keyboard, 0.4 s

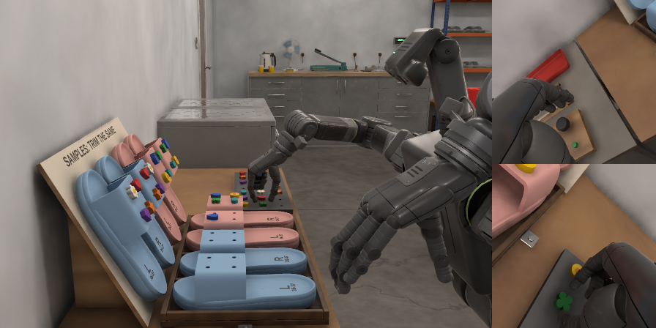R 46 407 1273, 1 100 0, -100 1 -8, 16, tips 14 25 124, 15 69 126, 6 43 74, -10 40 66, -21 39 59. L 163 246 493, 0 100 0, 100 0 2, 96, tips 15 12 123, 21 -106 124, 4 -106 125, -13 -107 122, -28 -104 102. Base. Camera 432, 0 24 97, 100 0 0

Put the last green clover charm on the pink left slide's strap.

R> f8 x1 thumb 0 2 0 index 1 -3 0
